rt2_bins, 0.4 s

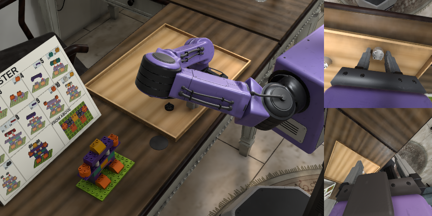R 594 -303 301, 0 0 -100, -52 -85 0, 94. L 389 158 27, 0 0 -100, -15 99 0, 41. Camera -311 977 1069, 51 -49 -71, -69 -73 0

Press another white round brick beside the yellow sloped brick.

0 128 128 128 128 128 128 0 129 128 132 128 128 128 251
